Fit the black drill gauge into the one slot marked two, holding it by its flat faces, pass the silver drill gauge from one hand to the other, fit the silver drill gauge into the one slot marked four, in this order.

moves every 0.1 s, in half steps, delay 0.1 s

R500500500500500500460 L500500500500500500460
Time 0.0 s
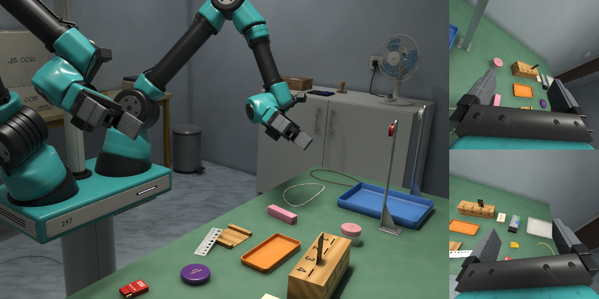C518 R453555447577528443457457421094 L551584540545519413433443453094

R512500500501498502460 L495504496502502499460
R531502497502494503460 L486508490505508497460
R561504495504486507460 L476518480510516494464
R586504493505480508461 L463526471514522489500
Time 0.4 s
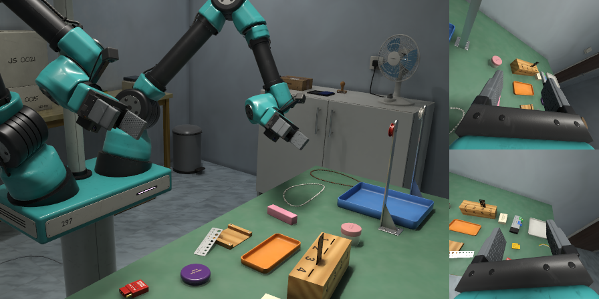C518 R457555447578530446460457419070 L549585538542520412430446454066

R602506492506476510500 L456530464516526488500
R607508494507476512500 L453530463519528488500
R608512495506474513500 L453530463519528488500
R609514497507472515500 L450530463518528487500
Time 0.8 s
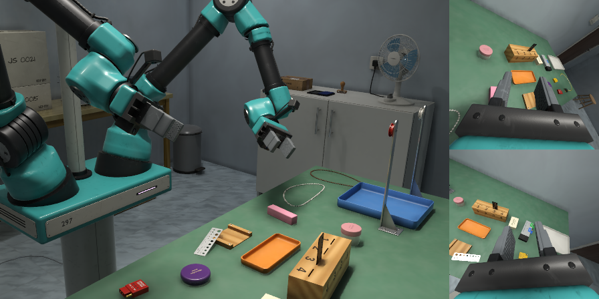C518 R480557446583540462479458411036 L539592530526529408417459463044

R607518496505470516500 L450528463518528487500
R605520497505470516500 L453524466519528488500
R604526500505470516500 L453522466519528488500
R604530503503468517500 L451522464520528487500
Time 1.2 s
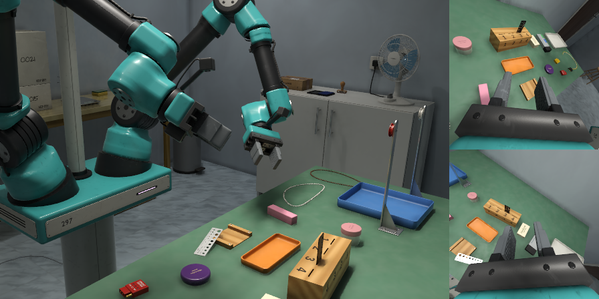C518 R504562445584551482504461408036 L529598522510540409407471477044

R602534504505466518500 L453520463519528485500
R595536504505466518500 L454518465518528487500
R588542504503468519500 L453520466519528488500
R580546504503468519500 L453522466520528487500
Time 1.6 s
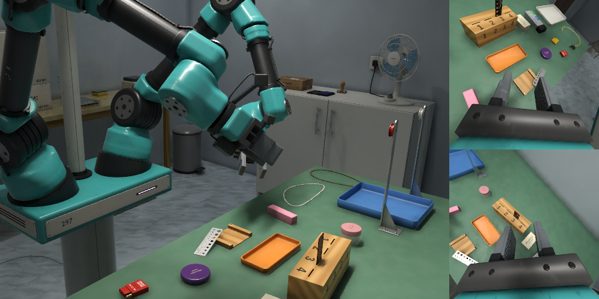C518 R525570446578563504532467411036 L518602514496552415402483495044

R571550504503468519500 L453526466520528487500
R562552504503468519500 L454530465518528487500
R552554503503470519500 L455536467518528487500
R546560502501470521500 L453548466519528488500
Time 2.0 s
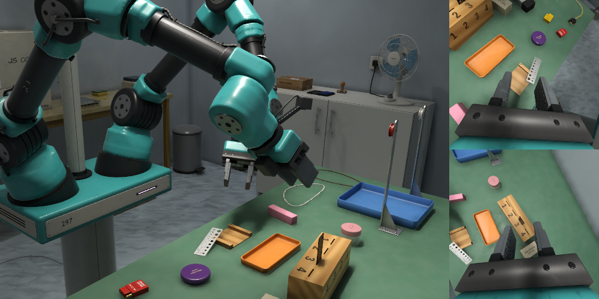C518 R540581447563574523557476422036 L508609507485564425401493515044

R537560503501470521500 L454556468519526488500
R533564503502470522500 L456566468518526487500
R523564502503470524500 L464560473514522489500
R514562503502472525500 L475544483512516493500
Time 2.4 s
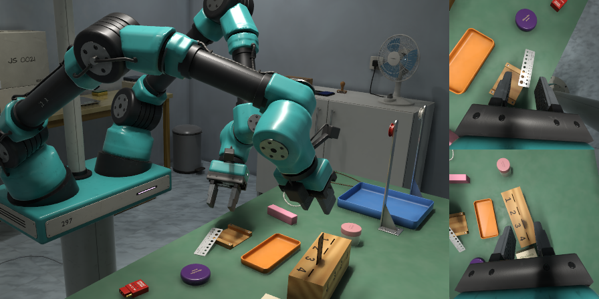C518 R548594447543582537577488437036 L498622499477575439406499534044

R509552504500476519500 L485526491507510496500
R505538504501484513500
R501522502501490509500
R500508500 L500500500
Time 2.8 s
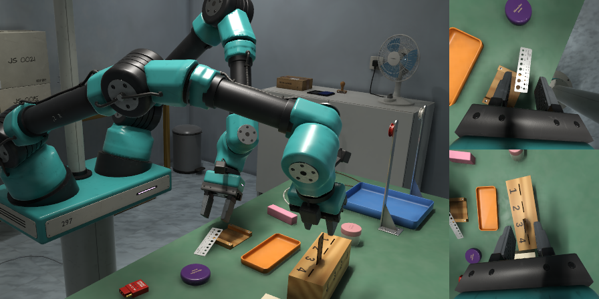C518 R549605448525587543587500450036 L495627498476579443408500539044

hold
hold
R500502500500500500480
R502512503
R504524507
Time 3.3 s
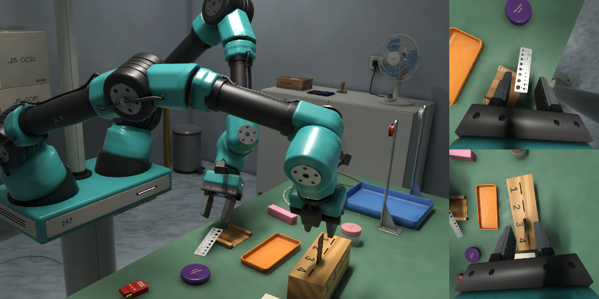C518 R549606448524587544587501451031 L495627498476579443408500539044

R505542511
R507558515
R509562514500502500500
R507552512
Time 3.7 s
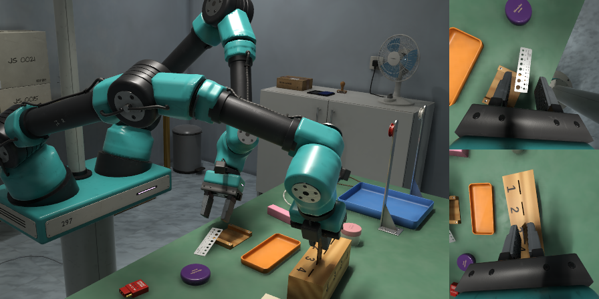C518 R551616451524587544587501451016 L495627498476579443408500539044

R503534508
R502516503
R501506502
hold
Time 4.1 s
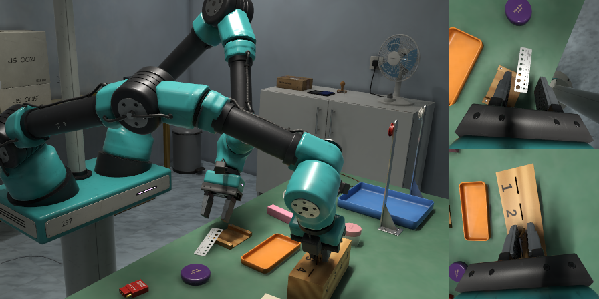C518 R552622452524587543587500450016 L495627498476579443408500539044

hold
R500498500502500499484
hold
hold
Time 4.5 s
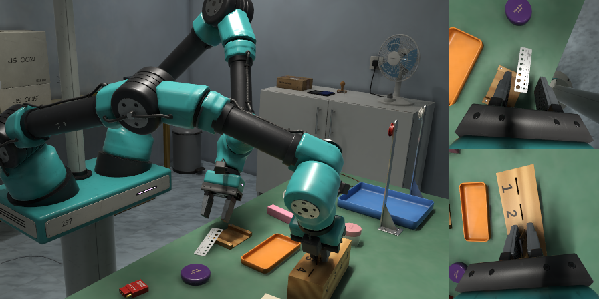C518 R552622452525586544587500450009 L495627498476579443408500539044

hold
hold
hold
R500490500
R500476500
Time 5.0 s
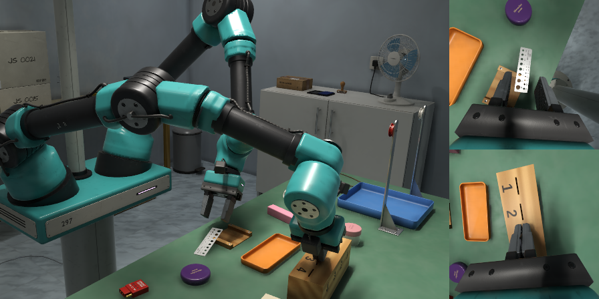C518 R552622452525586544587501450001 L495627498476579443408500539044

R500458500
R500448500
R500444500
R501444502
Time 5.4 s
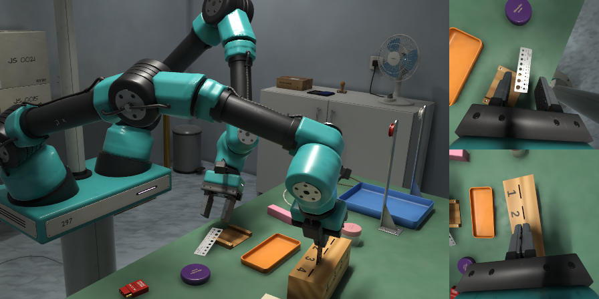C518 R552613452525586544587500450001 L495627498476579443408500539044

R509458514
R515476528
R523490540
R525500543500498500500
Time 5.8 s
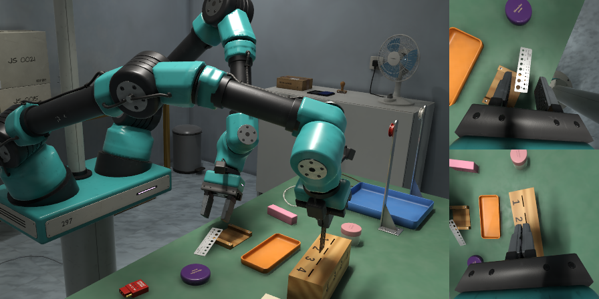C518 R554604456525586544587500450001 L495627498476579443408500539044

R520510535
R513514520
R504512507
R501512502
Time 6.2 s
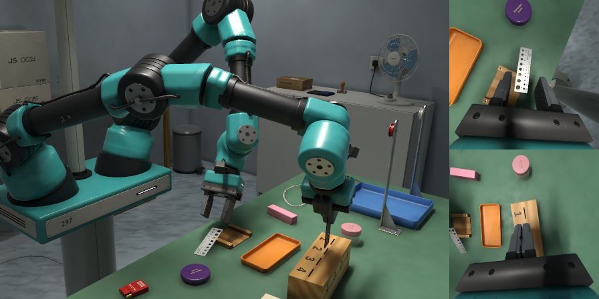C518 R558607463524586544587500451001 L495627498476579443408500539044

hold
hold
hold
R500504500
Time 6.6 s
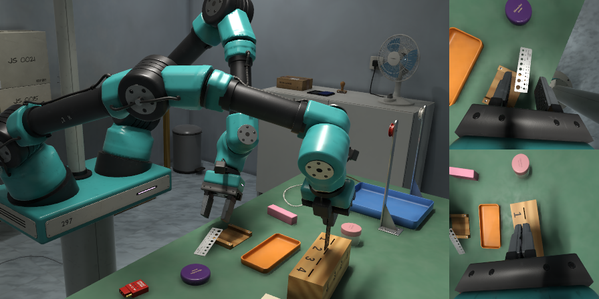C518 R558608463524586544587500451001 L495627498476579443408500539044

R500508500
R499510498
R499510498
R500510500
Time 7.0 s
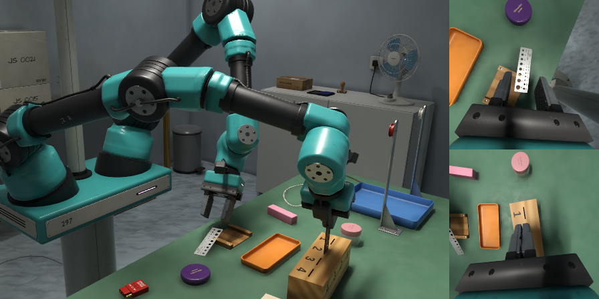C518 R557609462524586544587501451001 L495627498476579443408500539044

R501510502
hold
hold
hold
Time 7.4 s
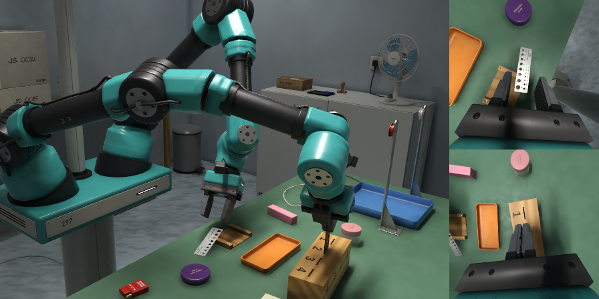C518 R557611463524586544587501451001 L495627498476579443408500539044

R500508500
R500518500
R500530500
R500538500
R500540500
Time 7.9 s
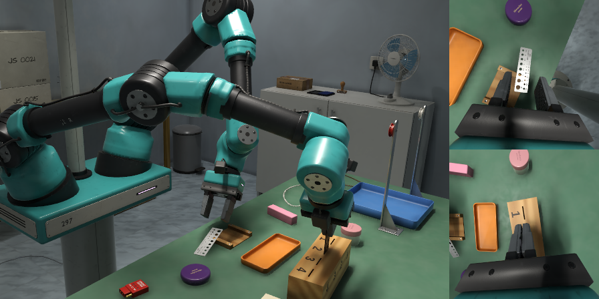C518 R558615463524586544587500451001 L495627498476579443408500539044

R500534500
R500522500
R499512498
hold
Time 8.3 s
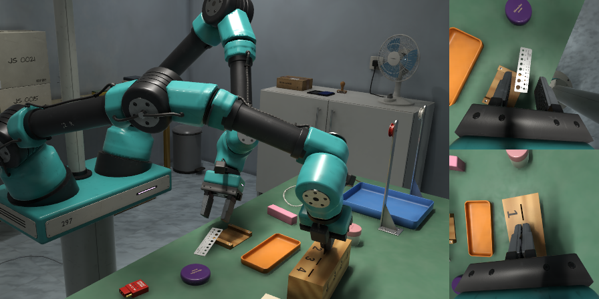C518 R558622463524586544587501451001 L495627498476579443408500539044

hold
R500504500500500500513 L500500500500500500494
hold
hold
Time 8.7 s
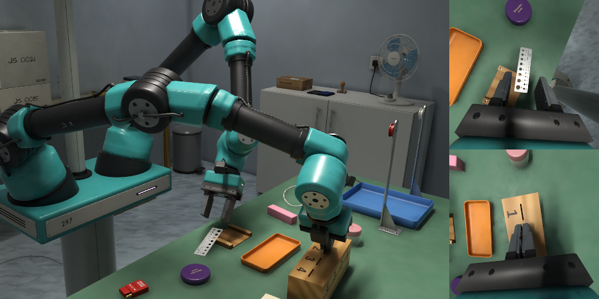C518 R557622463524586544587500451006 L495627498476579443408500539040

hold
R499494498500500500516 L499504498
R498484497 L499514498
R496468493 L497526499
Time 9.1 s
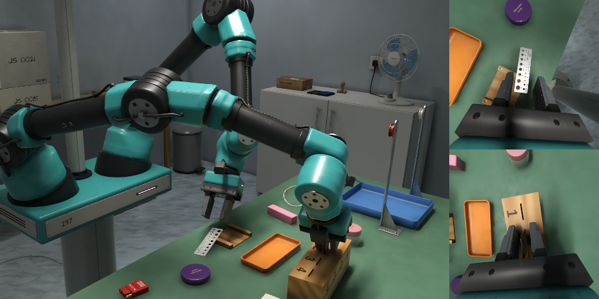C518 R557622462524586544587500451027 L495627497476579443408500539038

R494452490 L498538501
R493442488 L500538500
R494440487 L500530500
R495444489 L500520500
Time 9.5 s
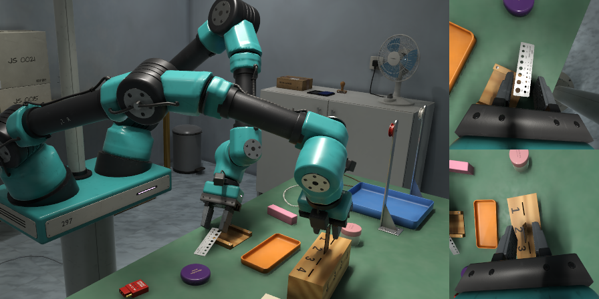C518 R556611460525586544587500451030 L495635497476579443408500539038

R496462493 L500510500
R498476497 L498504501
hold
L500500500
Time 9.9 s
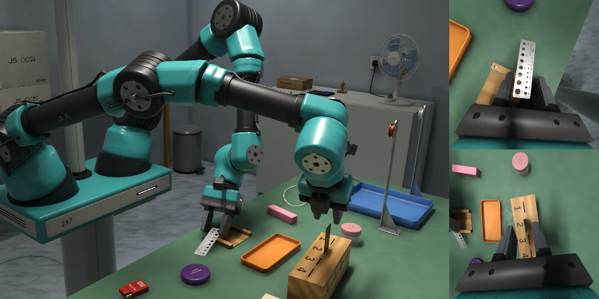C518 R555603459525586544587500451030 L495637497476579443408500539038

hold
hold
L500500500500500500462
hold
hold
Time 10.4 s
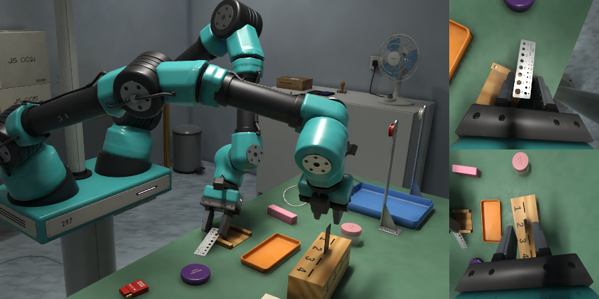C518 R555604459524586544587500451030 L495637497476579443408500539030

hold
R497498502501504502500 L500496500
R490496504506508501500 L500486500
R485492507513514501500 L502470499
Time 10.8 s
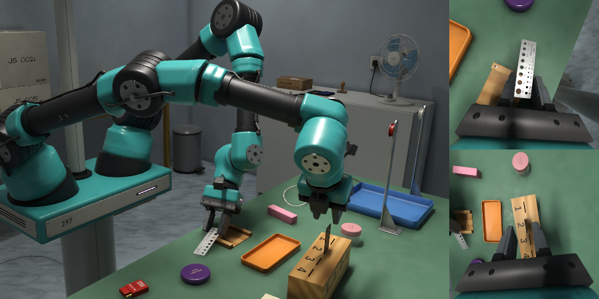C518 R555603459525586545586502449030 L495636497476579443408500539029

R479490511519520504500 L506454498498500501500
R474488514523524507500 L517438501492502503500
R471488514526526507500 L532422501485502507500
R471488514526526507500 L546418502479504511500
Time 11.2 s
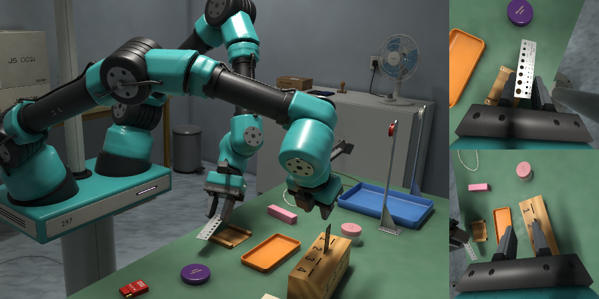C518 R550601462529580553577513437030 L497625497474576440408500540029

R471486514526528507500 L558420501473506513500
R473488513525526506500 L565426502469506515500
R473488513525526506500 L568434502467506516500
R471488514526526507500 L571440504467508516500
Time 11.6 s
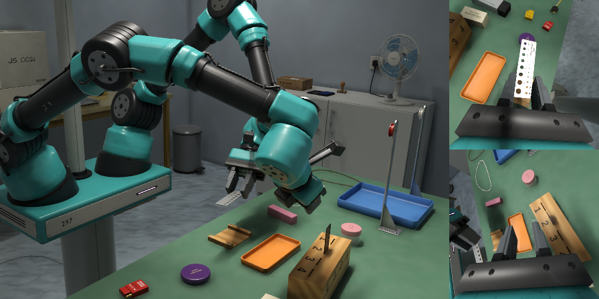C518 R543599465538570560562530427030 L510607498465559427410500544029

R471486514526526507500 L569448504467508516500
R473486513525526506500 L556460502473506513500
R473486513528528506500 L542472502479504511500
R471486511528526506500 L524484501487502506500
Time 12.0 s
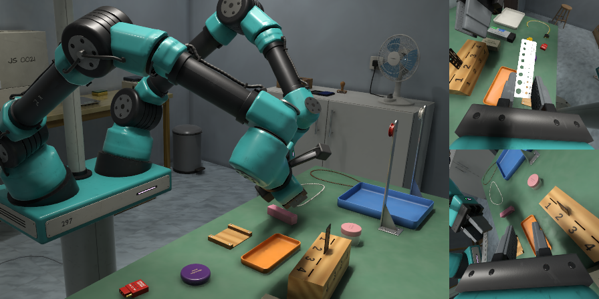C518 R537596468547560564544547423030 L523597499455538419413501548029

R471488511525526506500 L512494500
R473488513525526506500
R471488511526526507500
R471488511526526507500
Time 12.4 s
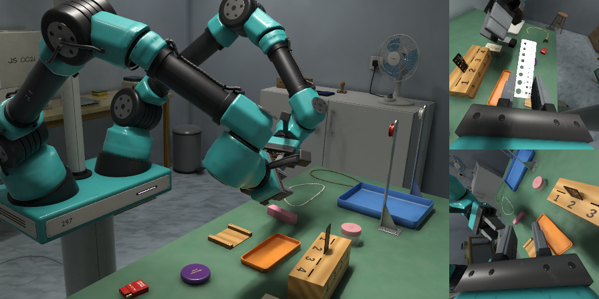C518 R531593471558550564525564427030 L526595499454534418413501549029

R473488513525526506500
R471486511525526506500
R473488510526526507500
R473488510526526507500
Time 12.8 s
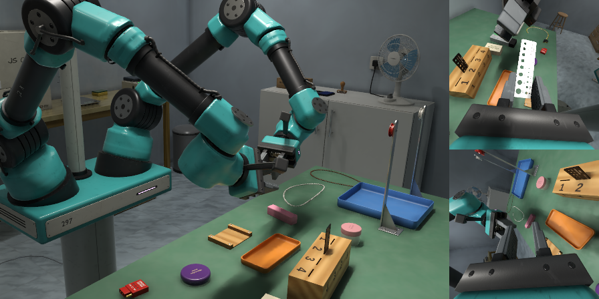C518 R525590473569541560508578437030 L526595499454535418413501549029

R471488511525526506500
R470488509525526506500
R472490508525526506500
R477490508522522505500
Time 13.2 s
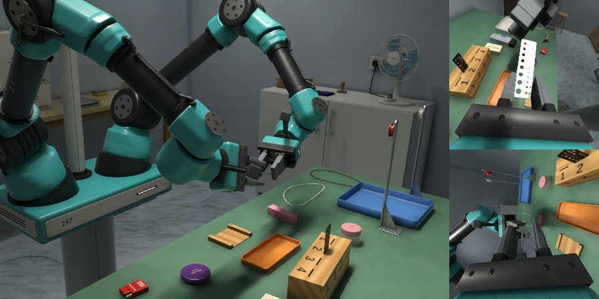C518 R519588475578534552492588454030 L526595499454535418413501549029

R483492506515514505500
R490498504508508502500
hold
hold
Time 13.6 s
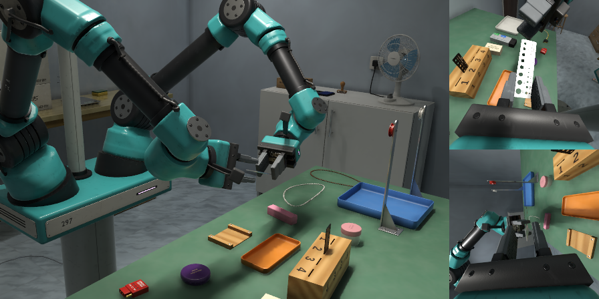C518 R515586476583531547485592464030 L526595499454535418413501549029

hold
R504504510
R511508521500500500486
R522516538
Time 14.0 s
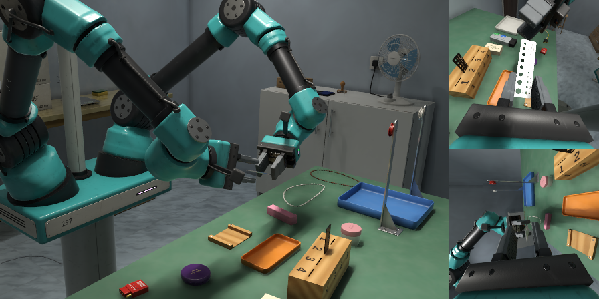C518 R516587478583531547486592464030 L526595499454535418413501549029

R528524551501500497500
R529524553
R525520543
R517514530
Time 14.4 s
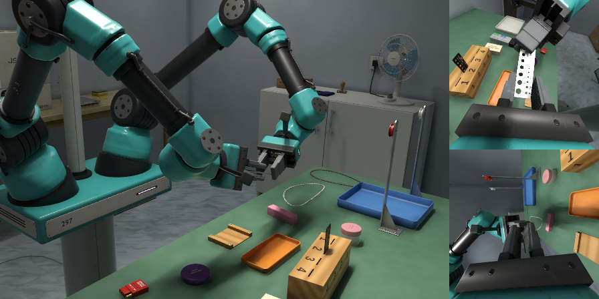C518 R522592488583530547487592464016 L526595499455535418413501549029

R507508515
R503502505
R501500502
hold
